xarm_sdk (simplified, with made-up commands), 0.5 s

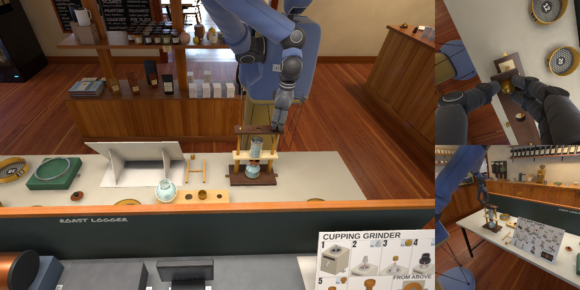R 635 -170 1143, 0 0 -100, 90 -43 0, 19, tips 0 -25 177, 15 16 178, -15 17 178. Base. Camera 1480 -507 1763, -76 6 -65, 7 100 1
arm.set_servo_cartesian([634.9, -169.8, 1143.1, 180.0, -0.1, 64.8])
arm.set_gripper_position(104)
arm.move_thumb(0.0, -24.7, 176.7)
arm.move_index(15.2, 16.2, 178.1)
arm.move_middle(-15.2, 16.7, 178.2)
base.move(0.0, 0.0, 0.0)

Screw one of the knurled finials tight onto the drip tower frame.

arm.set_servo_cartesian([635.0, -169.5, 1143.0, 180.1, -0.1, 18.0])
arm.set_gripper_position(0)
arm.move_thumb(0.0, -4.6, 168.5)
arm.move_index(15.2, 2.4, 172.4)
arm.move_middle(-15.2, 1.0, 172.3)
